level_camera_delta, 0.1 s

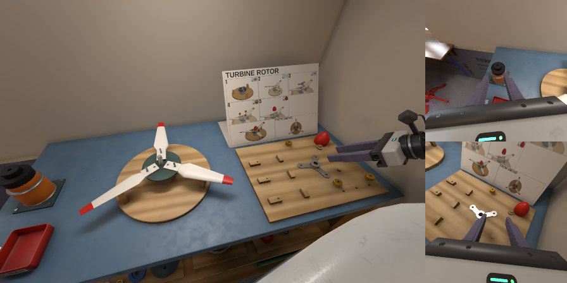R 431 425 409, -44 72 54, 78 0 63, 56. L -490 269 190, -43 67 61, 82 0 58, 43. Base. Head -28 42. Camera 495, 0 67 74, 100 0 0

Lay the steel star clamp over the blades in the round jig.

R476490491502498502500 L500500500
